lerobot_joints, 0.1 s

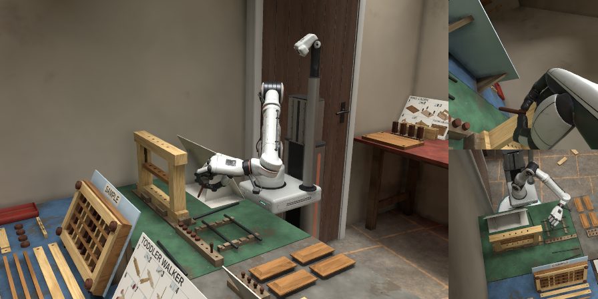R joints -50 19 110 -113 104 73, 577 199 969, 35 -65 -68, 75 -24 62, 0, tips 24 50 154, 26 79 157, 9 64 89, -14 61 80, -31 59 72. Torso joints 392. Base. Camera 1351 1583 1595, -52 -81 -29, -84 54 0
{"j1.pos": -50.4, "j2.pos": 19.1, "j3.pos": 110.2, "j4.pos": -113.2, "j5.pos": 103.8, "j6.pos": 72.6, "grip.pos": 0, "thumb_x.pos": 24.2, "thumb_y.pos": 50.0, "thumb_z.pos": 153.9, "index_x.pos": 25.9, "index_y.pos": 79.2, "index_z.pos": 156.8, "middle_x.pos": 9.1, "middle_y.pos": 64.1, "middle_z.pos": 89.2, "ring_x.pos": -14.1, "ring_y.pos": 60.9, "ring_z.pos": 79.8, "little_x.pos": -30.8, "little_y.pos": 58.9, "little_z.pos": 72.3, "t1.pos": 392.1, "forward.pos": 0.0, "left.pos": 0.0, "turn_left.pos": 0.0}

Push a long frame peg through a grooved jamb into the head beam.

{"j1.pos": -50.5, "j2.pos": 16.8, "j3.pos": 114.1, "j4.pos": -116.1, "j5.pos": 109.7, "j6.pos": 79.1, "grip.pos": 0, "thumb_x.pos": 25.1, "thumb_y.pos": 55.8, "thumb_z.pos": 151.4, "index_x.pos": 26.8, "index_y.pos": 73.5, "index_z.pos": 153.8, "middle_x.pos": 9.2, "middle_y.pos": 64.1, "middle_z.pos": 89.1, "ring_x.pos": -14.5, "ring_y.pos": 60.5, "ring_z.pos": 79.9, "little_x.pos": -30.0, "little_y.pos": 58.5, "little_z.pos": 72.9, "t1.pos": 392.1, "forward.pos": 0.1, "left.pos": 0.0, "turn_left.pos": 0.0}
